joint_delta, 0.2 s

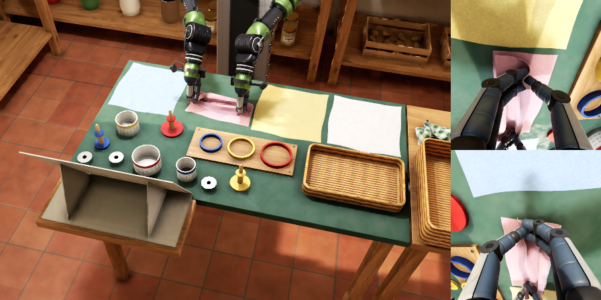R joints -25 -8 89 -29 -41 -139, 465 -85 25, 12 0 -99, -99 0 -12, 0, tips 0 -4 144, 12 2 145, -12 4 146. L joints -22 -7 88 -26 -39 -144, 480 99 26, 12 0 -99, 99 0 12, 0, tips 0 4 145, 12 -4 146, -12 -3 146. Torso joints 816. Base. Camera 1642 294 1187, -63 -13 -76, -23 97 1

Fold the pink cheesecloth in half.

R501507496508492490513t500480501i500523501m500519501 L501505497505493494512t500521500i500481500m500478500 B500500500
